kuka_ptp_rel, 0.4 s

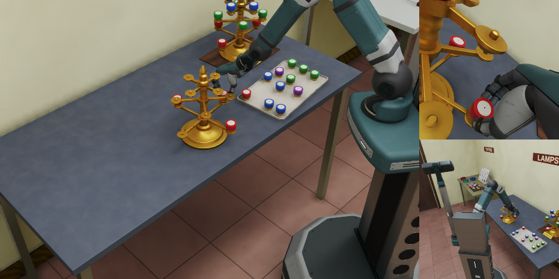R joints 39 34 117 -9 12, 494 -327 117, 10 8 -99, 66 -75 0, 30, tips 16 25 124, 24 71 125, 7 69 125. Torso joints 631. Base. Camera 755 1187 1240, -10 -74 -66, -99 14 0

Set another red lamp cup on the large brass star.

PTP_REL {A1 -0.01, A2 0.59, A3 -0.17, A4 -0.41, A5 0.00}
GRIP(15.3)
SET_thumb({thumb_x -1.6, thumb_y -9.4, thumb_z 3.0})
SET_index({index_x 0.3, index_y 4.1, index_z 0.5})
SET_middle({middle_x -0.2, middle_y 3.5, middle_z 1.0})
